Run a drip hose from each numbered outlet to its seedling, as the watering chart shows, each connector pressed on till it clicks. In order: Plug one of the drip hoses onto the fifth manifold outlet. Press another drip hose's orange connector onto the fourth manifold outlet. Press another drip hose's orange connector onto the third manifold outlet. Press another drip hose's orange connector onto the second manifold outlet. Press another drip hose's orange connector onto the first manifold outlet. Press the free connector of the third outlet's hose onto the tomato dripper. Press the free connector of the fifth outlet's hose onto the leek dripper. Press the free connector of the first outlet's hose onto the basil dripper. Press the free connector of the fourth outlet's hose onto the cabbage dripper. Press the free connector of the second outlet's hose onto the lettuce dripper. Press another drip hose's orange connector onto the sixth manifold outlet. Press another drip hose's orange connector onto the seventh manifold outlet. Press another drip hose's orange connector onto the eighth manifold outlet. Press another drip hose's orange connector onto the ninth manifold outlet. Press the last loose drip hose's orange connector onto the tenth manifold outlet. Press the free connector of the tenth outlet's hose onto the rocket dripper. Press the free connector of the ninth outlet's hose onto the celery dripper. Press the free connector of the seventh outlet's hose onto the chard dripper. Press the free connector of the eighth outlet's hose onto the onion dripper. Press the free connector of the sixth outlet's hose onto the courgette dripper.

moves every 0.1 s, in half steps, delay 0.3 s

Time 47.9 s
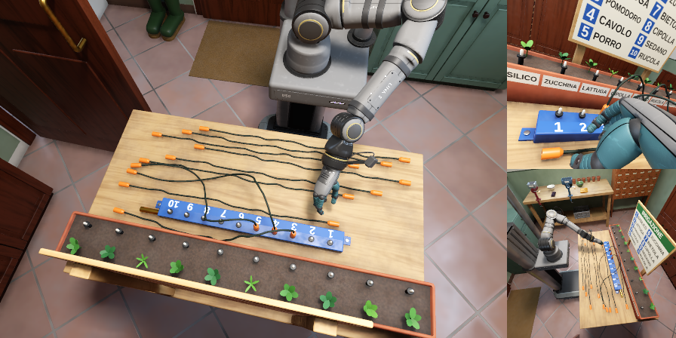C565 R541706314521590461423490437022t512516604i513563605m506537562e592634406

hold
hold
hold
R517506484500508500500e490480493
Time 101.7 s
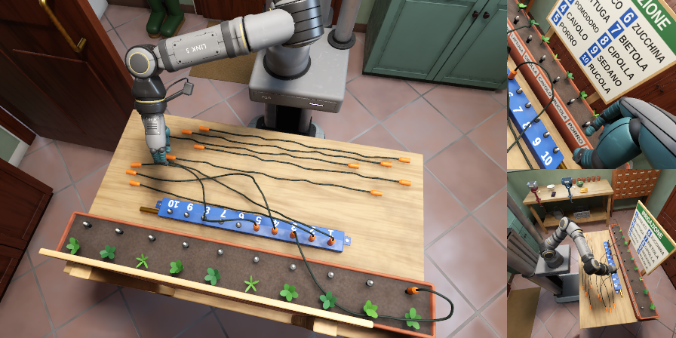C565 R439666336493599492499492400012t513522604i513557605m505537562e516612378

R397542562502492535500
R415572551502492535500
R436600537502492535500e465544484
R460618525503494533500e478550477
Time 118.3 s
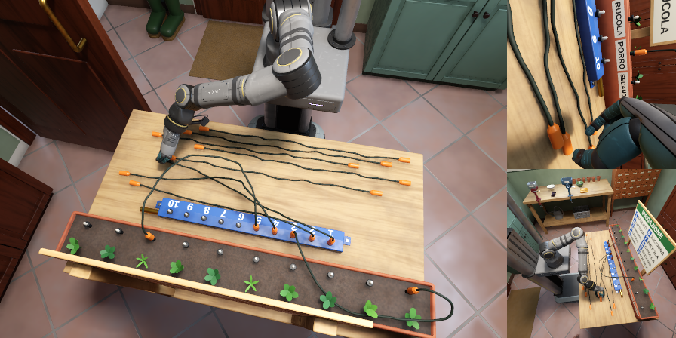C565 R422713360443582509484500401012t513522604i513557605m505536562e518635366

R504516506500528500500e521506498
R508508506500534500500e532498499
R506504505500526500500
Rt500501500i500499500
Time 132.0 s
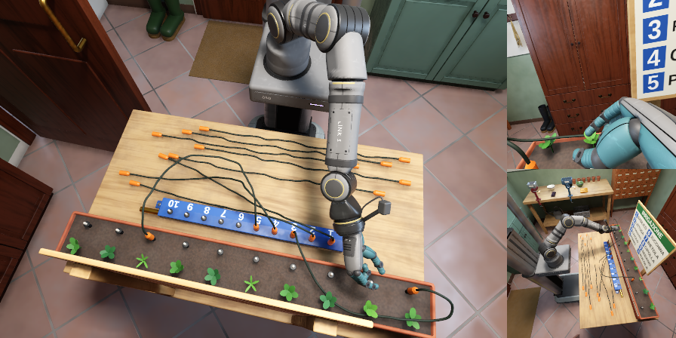C565 R558682266569557456447498415012t513522605i513557606m506536562e539618378

hold
hold
hold
hold
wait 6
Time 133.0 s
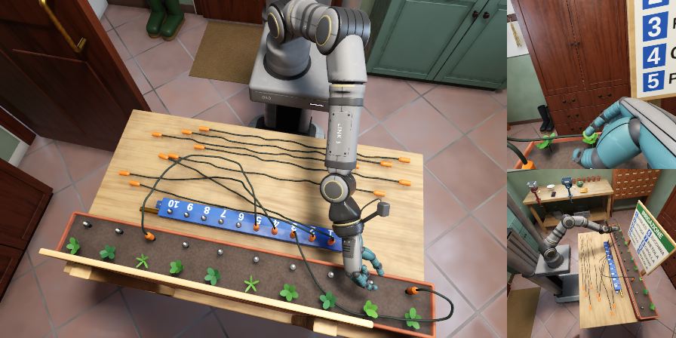C565 R558683266569557455447498415012t513522605i513557606m506536562e540619377

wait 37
R499498502501514498500
R500498504500530496500
R502500505498540495500
R502500505498544495500
R500498504496544494500
R502496505496544494500
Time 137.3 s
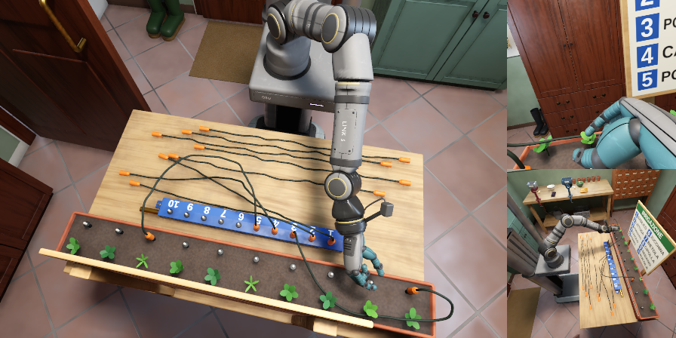C565 R558683266565556449439499421012t513522605i513557606m506536562e543619379

R503494504496544494500
R504494505496542494500
R505496503498530495500
hold
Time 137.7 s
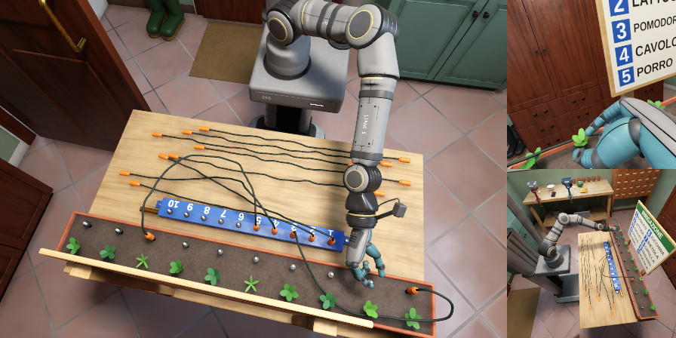C565 R557683266551554433421500439012t513522605i513557606m506536562e557625384

hold
hold
hold
R497498501
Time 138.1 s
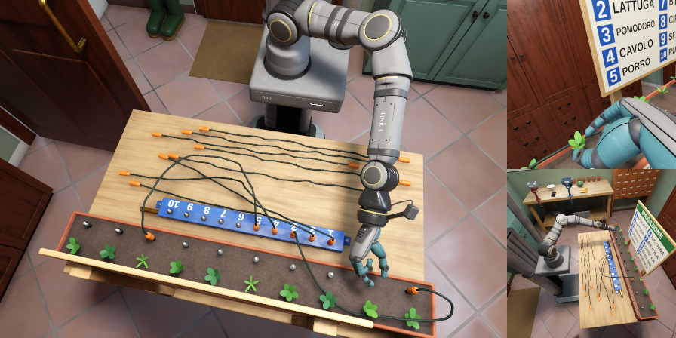C565 R558682266542552425412502453012t513522605i513557606m506536562e566633389

hold
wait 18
R500500500500516500500
R502498501500532500500
R506498501502544501500
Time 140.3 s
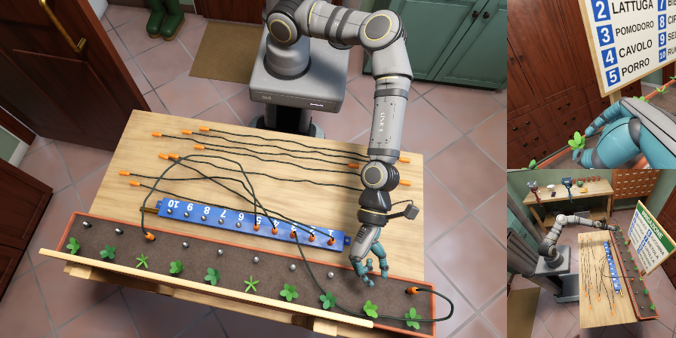C565 R558682266541552425412502453012t513522605i513557606m506536562e566633389

R508498502502546501500
R506498501502548501500
R506498501501548503500
R506500501501548503500
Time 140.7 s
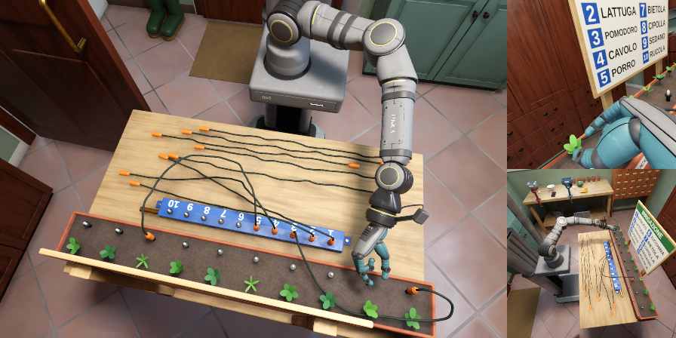C565 R558682266527553419405502469012t513522605i513557606m506536562e570640390

R505500503501544503500
R501500503500530500500
R498500504500516500500
hold
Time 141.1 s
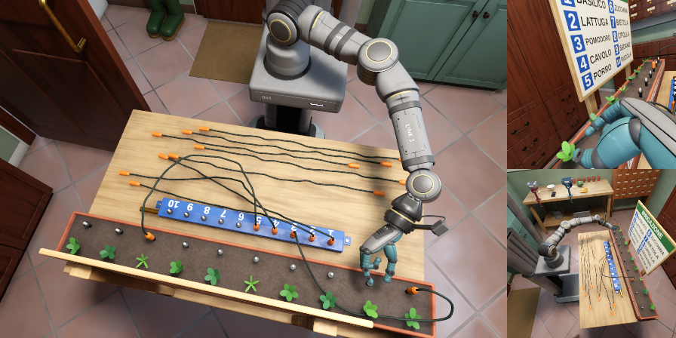C565 R559682266506553416400501494012t513522605i513557606m506536562e567650385

hold
R498498499
hold
hold
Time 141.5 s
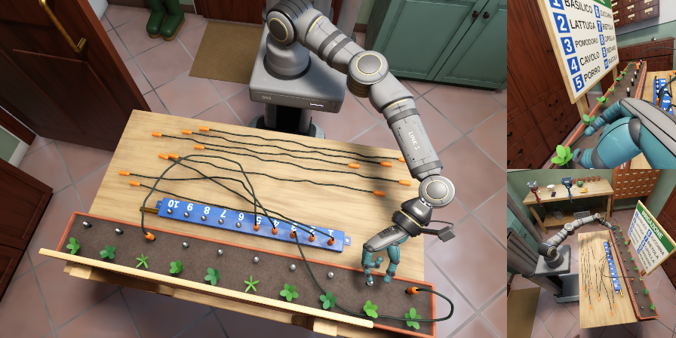C565 R559682267494553416400501508012t513522605i513557606m506536562e562653379

hold
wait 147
R475462510509494505500
R449430521518488509500
R416424536526484515500
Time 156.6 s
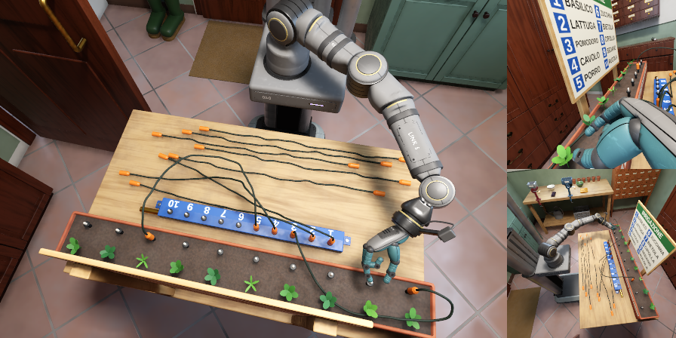C565 R559682266494553416400501507012t513522605i513557606m506536562e561653379

R392448544529484517500
R376474544529482517500e508412538
R371490542529482517500
R369496541529482517500
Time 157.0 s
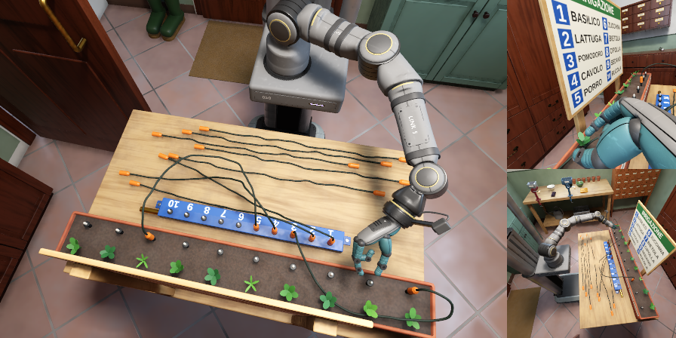C565 R550672270497561421400495500012t513522605i513557606m506536562e567644385

R367498540531484518500
R369498541530484515500
R370498543530484515500
R373498550529482517500
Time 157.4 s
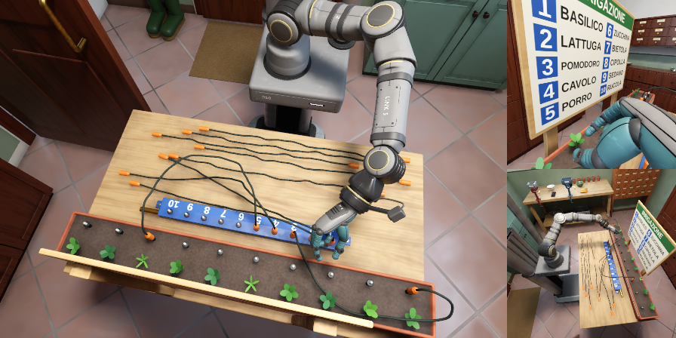C565 R528671278498574433402485487012t513522605i513557606m506536562e566630391

R377496556531482518500
R382496563531482518500
R386496570530482515500
R388498573530482515500
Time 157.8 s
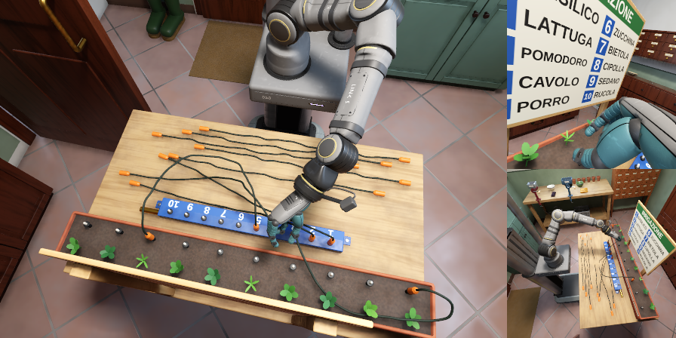C565 R506671286496584447406479474012t513522605i513557606m506536562e558618391

R389498576529482517500
R390498574531482518500
R389498576531482518500
R389500576532482516500
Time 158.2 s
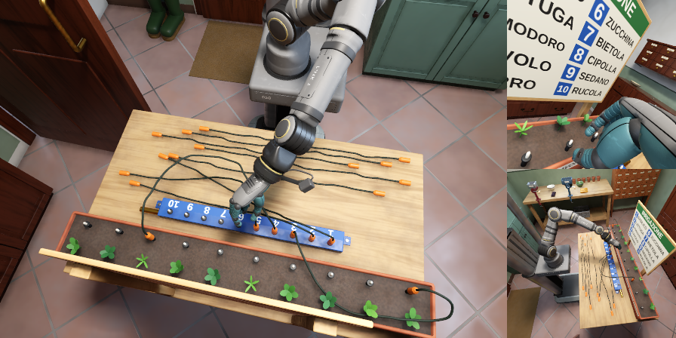C565 R486671298492592462412476460012t513522605i513557606m506536562e548607393

R389500576530482515500
R390500574530482515500
R390498574529482517500
R392498575529482517500
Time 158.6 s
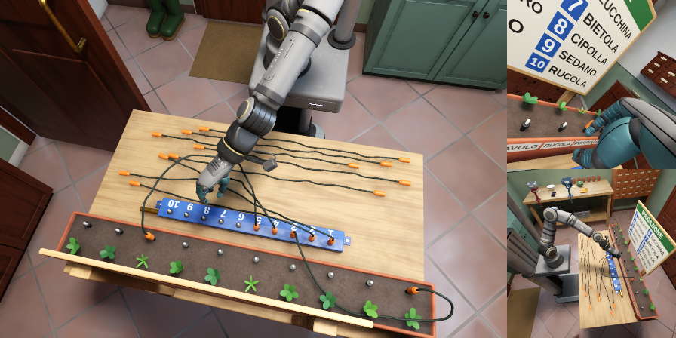C565 R467671312485596478420475446012t513522605i513557606m506536562e536600396

R393498578531482518500
R397500582531482518500
R401500589529482517500
R409504595529482517500
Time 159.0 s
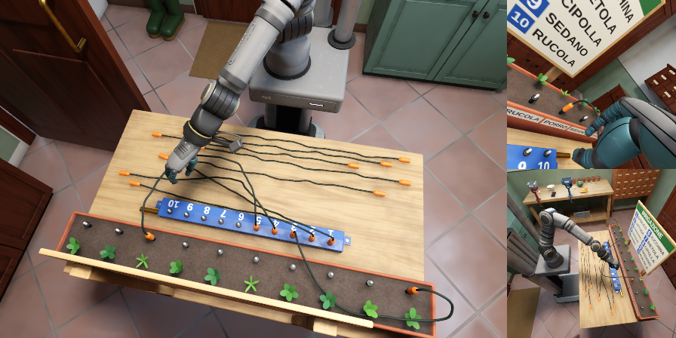C565 R448671325477597493429478433012t513522605i513557606m506536562e524595399

R416512598530482515500
R429534594532482516500
R442556587530482515500
R466580570526484515500
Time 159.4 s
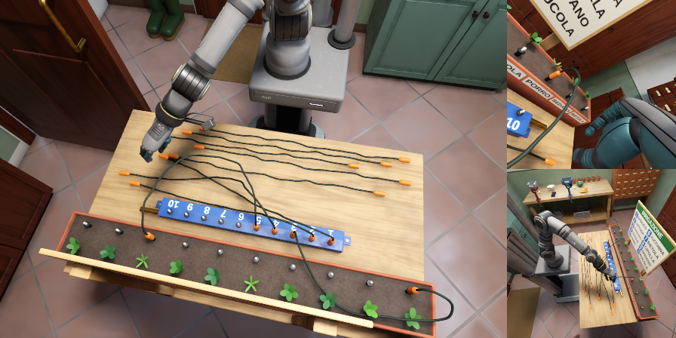C565 R433671339468594506437483424012t513522605i513557606m506536562e513593404

R487592552520486513500
R503594533515490510500
R508590524512494506500
R509586518511494505500
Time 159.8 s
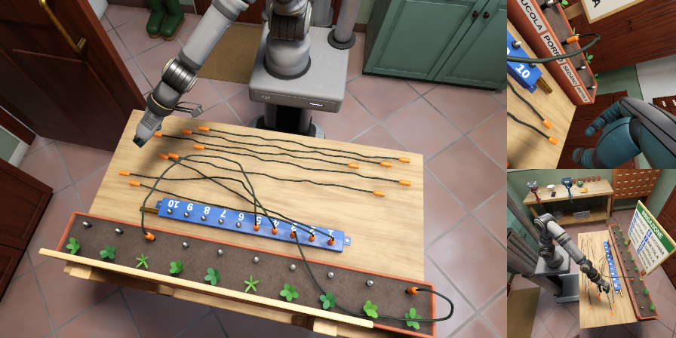C565 R422679355458589518447492415012t513522605i513557606m506536562e508594404

R508586515511494505500
R506586510509494505500
R505584507509496505500
R503558504
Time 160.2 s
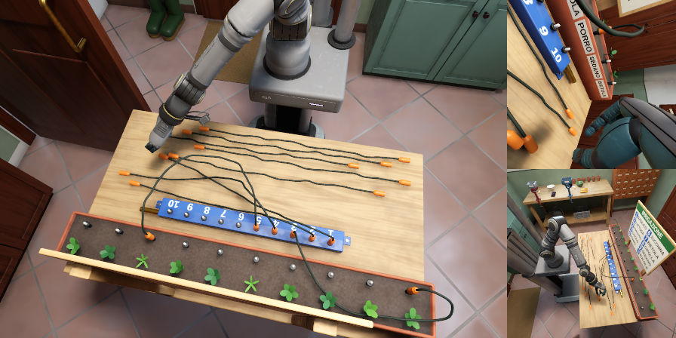C565 R423695360452585523452497412012t513522605i513557606m506536562e510601391

R502530501
hold
R500502500500498500500
hold
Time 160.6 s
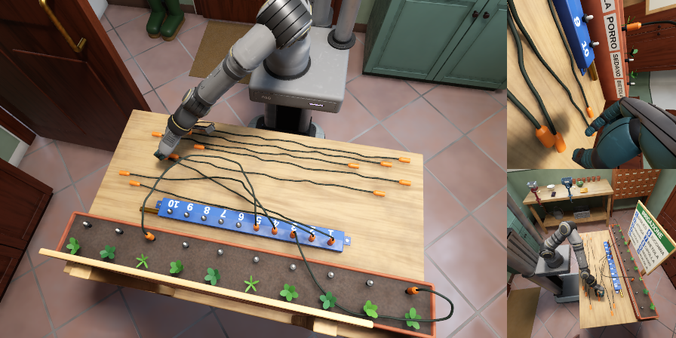C565 R423709361449582526454500411012t513522605i513557606m506536562e511612379

hold
R491520504500494500500t500498500i500502500
R484540510500490500500
R478552511500490500500
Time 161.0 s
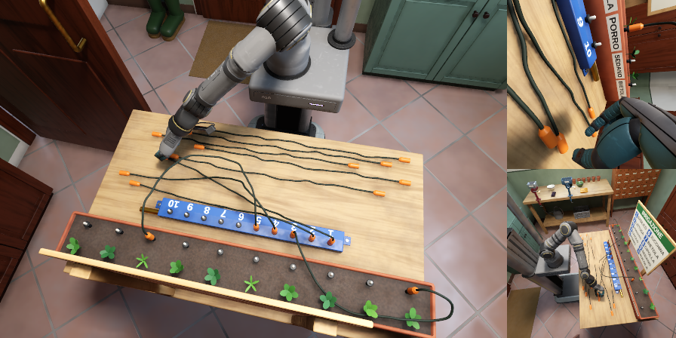C565 R424710361449582526455500411012t513522605i513557606m506536562e510613378

R480550508500492500500e475548474
R487538498e486540479
R494524486
R496512473
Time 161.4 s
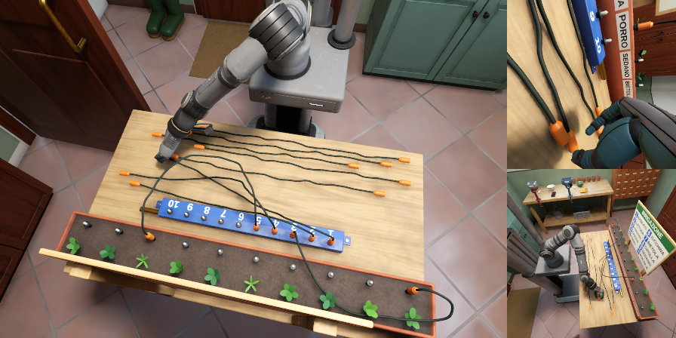C565 R421716363448582524459500409014t513520605i513558606m506536562e507617376

R496504469
R497502467
R498504470
R499504479
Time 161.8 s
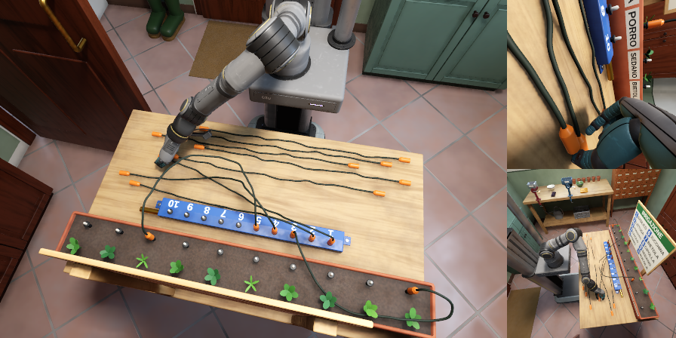C565 R420720360447582523461500408015t513520605i513558606m506536562e505622373

hold
hold
hold
Ri500502500
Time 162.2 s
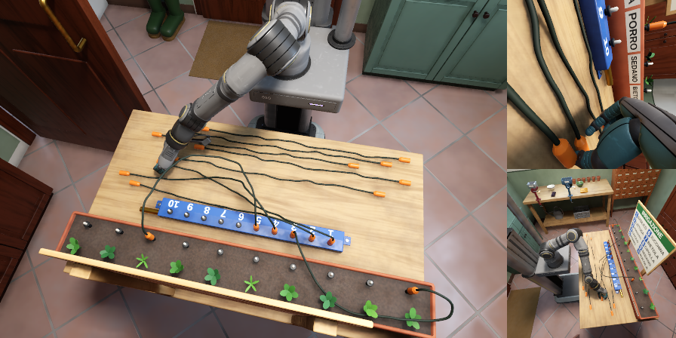C565 R419721356447582523461500408014t512520605i513557605m506536562e505623373

Rt501501500
hold
Ri500502500
R504498500
R508494502i500503500
Rt502501499
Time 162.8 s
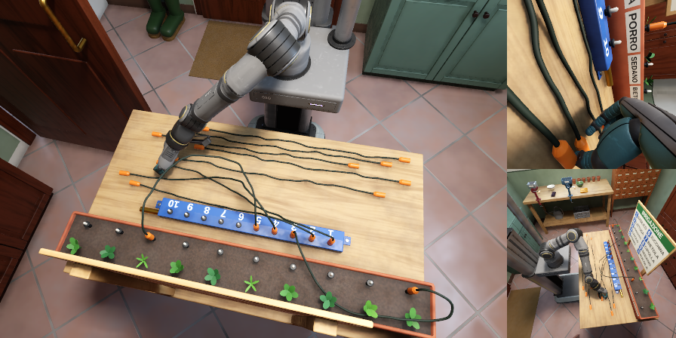C565 R419721355447582523461500408015t512520605i513558605m506536562e505623373

R504496502t501501499i500500501
R500502500t500499500i500499500
R500504500t499499500i500498500
R500504500
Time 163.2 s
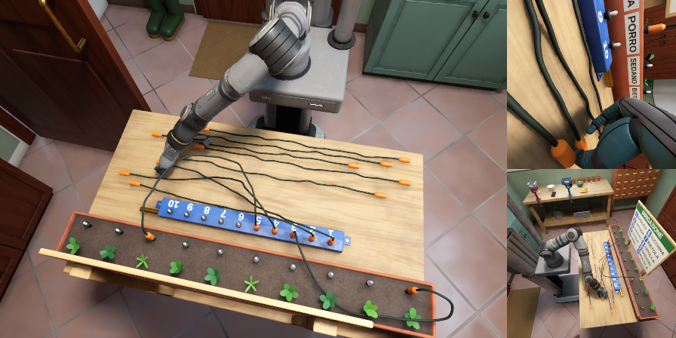C565 R420720356447582523461500408015t513521604i513560605m506536562e506623373

hold
hold
hold
hold
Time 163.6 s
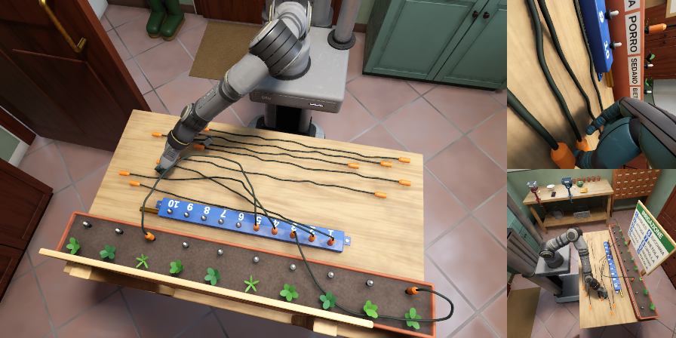C565 R420721356447582523461500408015t512520604i513559605m506536562e506623373

hold
Ri500499500
Rt500504500i500495500
hold
Ri500495500
Rt500503500i500494500
Rt500503500i501494500
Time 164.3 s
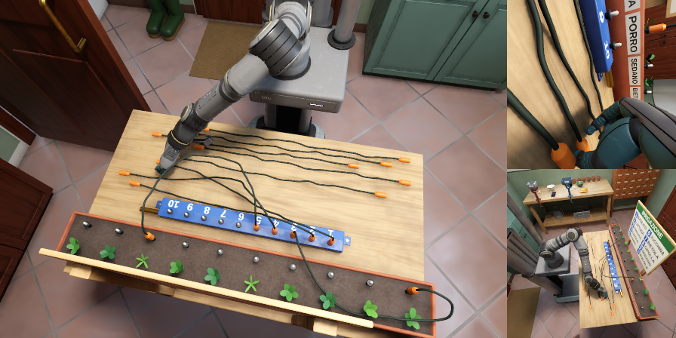C565 R421721356447582523461500408014t512521604i513558605m506536562e506623373

Ri501494500
Rt500503500i501493499
Rt500503500i501493499
Ri501495498
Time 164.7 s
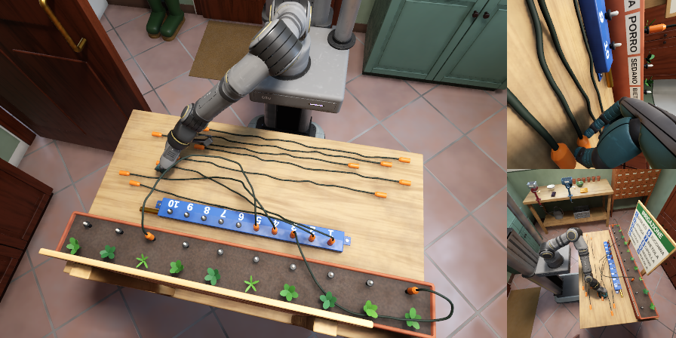C565 R421721356447582523461500408007t513525604i513553606m506536562e506623373

Rt501511497i502488496m500500498
R499502502t502518493i504481491m500500497
Rt502519493
Rt502520492i504479491m500500497
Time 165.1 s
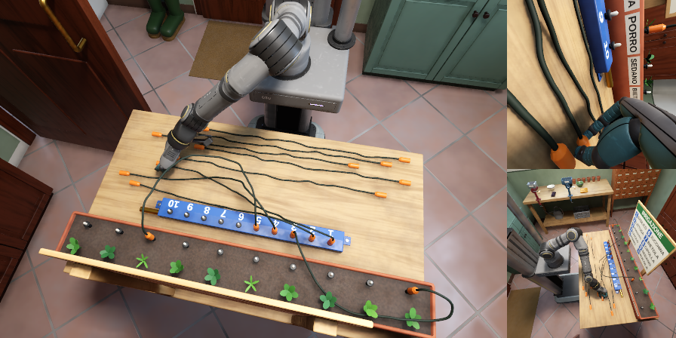C565 R421720356447582523461500408005t513526605i513549606m506536562e506623373

Ri504480491m500500497
hold
Rm500500497
R498496499
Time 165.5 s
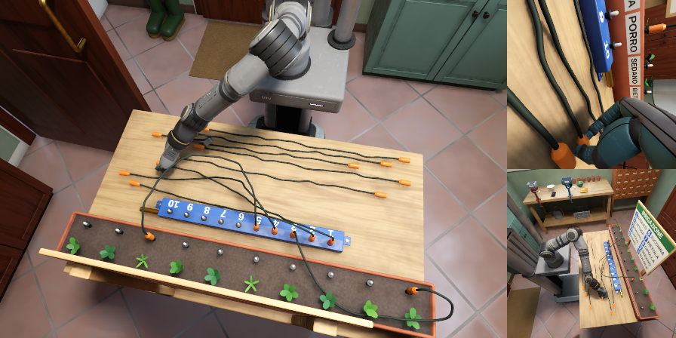C565 R421721356447582523461500408002t513527604i513548605m506537559e506623373

R498484499
R500478500t502516494i503483493m500500498
Rt501510497i502489496m500500498
Rt501508498i502491497m500500498
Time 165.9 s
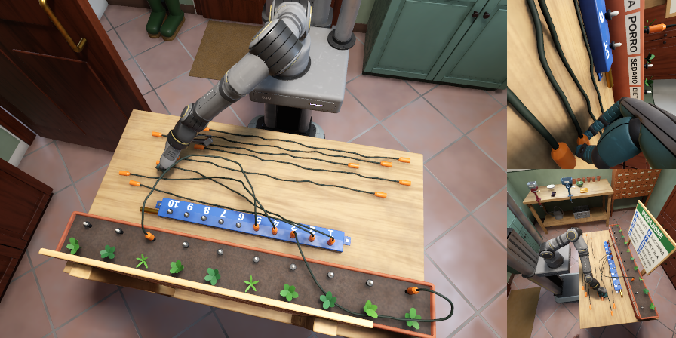C565 R421720356447582523461500408002t513528604i513548605m506537556e506623373

Rm500501498
hold
Rt501509497i501491497
R503482504498500495500
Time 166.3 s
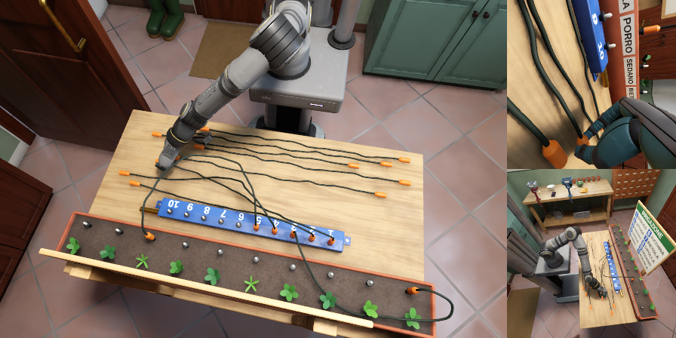C565 R421718356447582523461500408003t513527604i514548605m506537554e507621374

R511456510496498487500
R521442520493496474500
R531450527490494463500t501510497i501490496
R536464530489494456500t502512496i502488495
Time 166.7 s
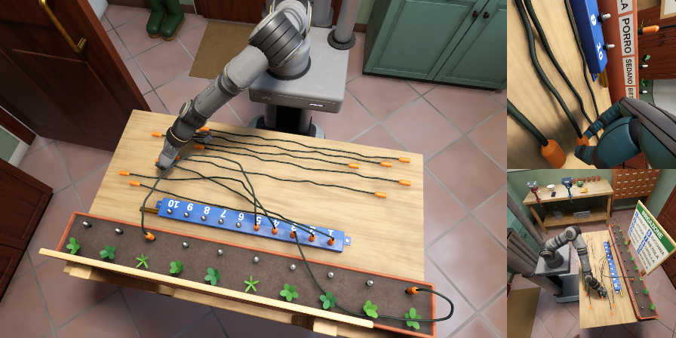C565 R421717356449583523461501408004t513527604i514549606m506538553e506620375

R537472533487494455500t502514495i502486494e441440616
R538474531487492455500t502516494i503484493e459460594
R540480532485492454500t502518493i503482492
R543484531487494451500t502520492i504480491
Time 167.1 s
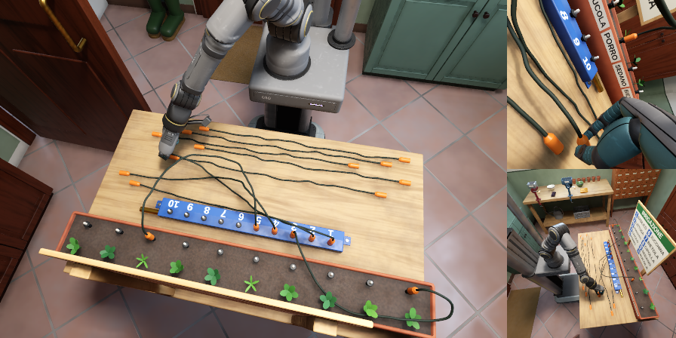C565 R427709360467593516464503407003t513527604i514548605m506538553e498604391

R544486529490494450500t502519493
R545488525490494450500
R547488522489494452500
R547488517487494451500
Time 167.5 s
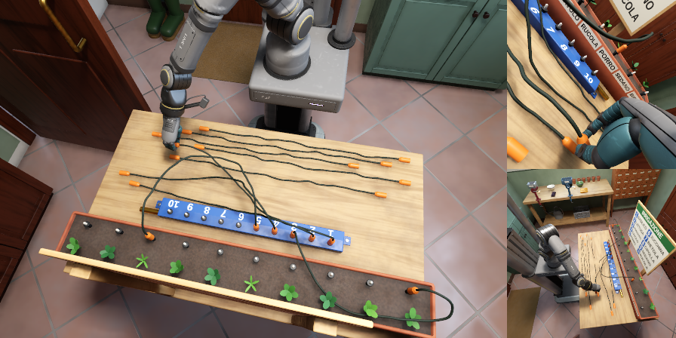C565 R434706365491599507469504405002t513528604i514548605m506538553e492599404

R547488513487492451500
R547490509487492451500
R550490503489492452500
R549490500488494453500
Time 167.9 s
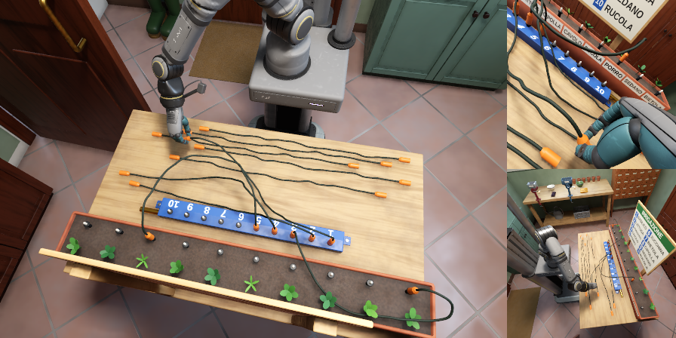C565 R443703369519598500474505404003t513528604i513548605m506538553e491599406

R551490497488494453500t502516494i503483493
R552490495486494452500t501510497i502489496
R556490492486494452500t501508498i501491497
R565488488486494452500
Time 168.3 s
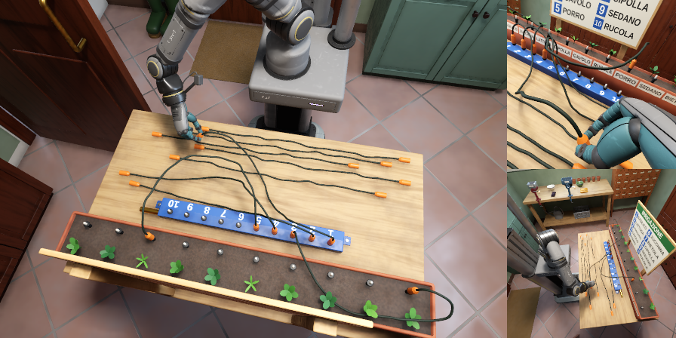C565 R453701369546589495479505402003t513528604i513548605m506538553e486602406

R575484480488492453500
R590478470490494459500
R603470456491494469500
R610462444495498479500
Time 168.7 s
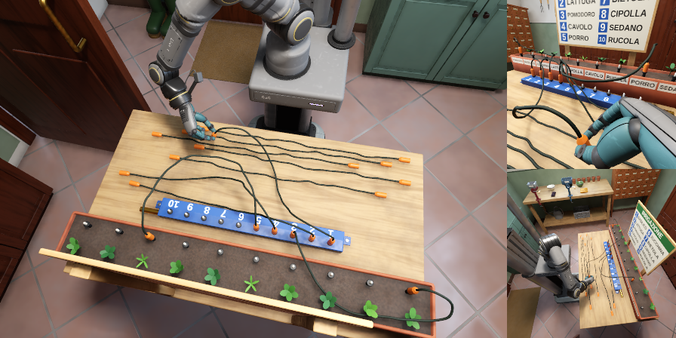C565 R464699368569572491484502401004t513527604i513549605m506538553e482605404

R614460435
R612458430498502495500
R610458426t501511496i502489496
R607458422498506499500t501509497i501491497
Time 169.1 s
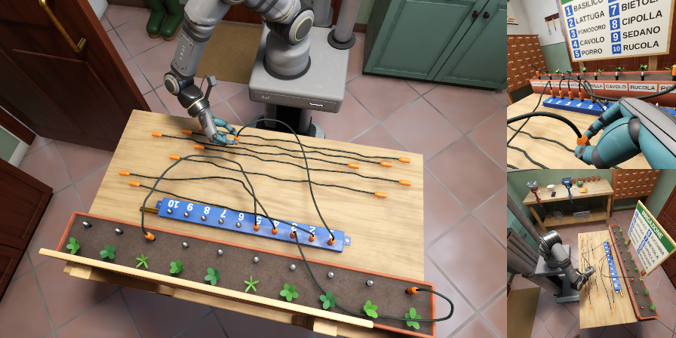C565 R481693360580558490487500401004t513527604i513549605m506538553e485604403

R605458419500508500500t501511496i502489496
R602458415500510500500t501513496i502487495
R600458414500512500500t502515495i503485494
R599460411500514500500t502517494i503483493
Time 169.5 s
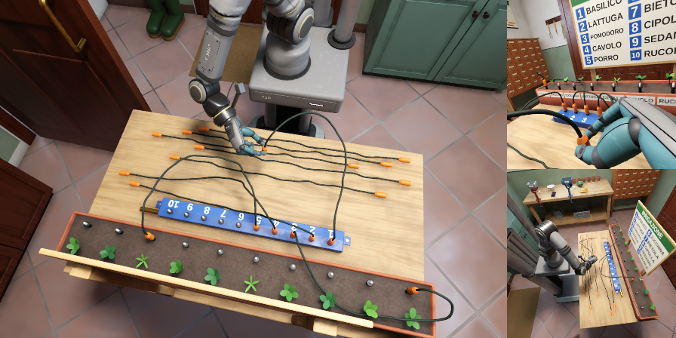C565 R501686347581557488485500401004t513527604i513549605m506538553e496597405

R597462411500516500500t503519493i504481492
R598468409498516499500t503519492i503480491
R597472406498520499500
R597480403498522499500
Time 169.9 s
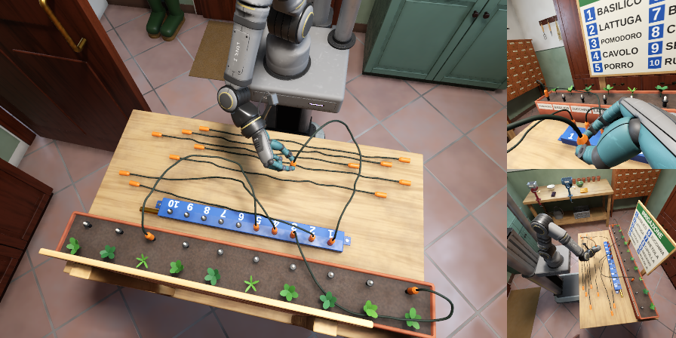C565 R518679332580558483479501402003t513528604i513548605m506538553e506593408

R598484402500524500500
R594490400500524500500
R588492399500524500500
R575496397499522502500
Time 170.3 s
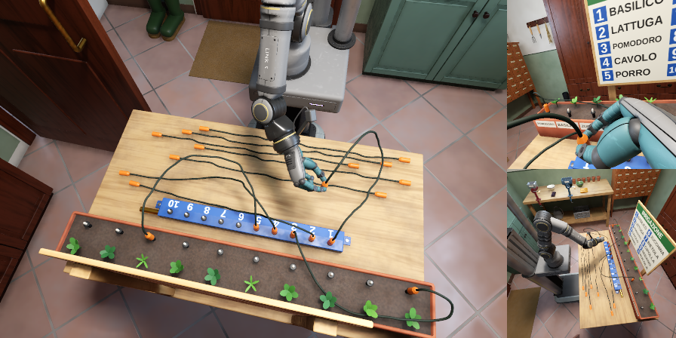C565 R535675316578557474468500405002t513528603i515548605m506538553e512593406

R562500392497520501500
R546504389497516501500
R531508386497514501500
R520510387496512503500
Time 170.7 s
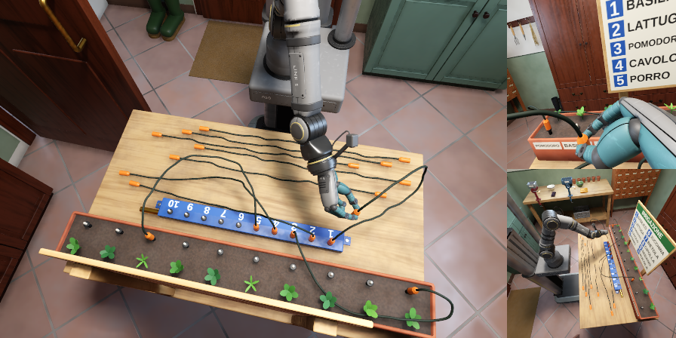C565 R549674300574557465457500410002t513528603i515548605m506538553e516596398

R513512387496510503500
R508524401496508503500
R503544423
R500548451497504501500
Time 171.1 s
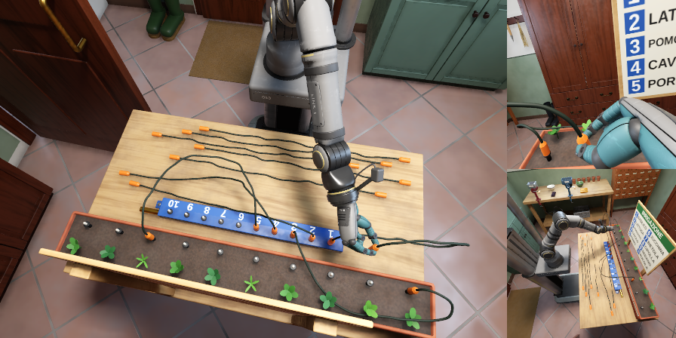C565 R556675279570558458450499414002t513528603i515548605m506538553e522604386

hold
R494514490
Rt503513496i501486494
Rt503507498i500491497
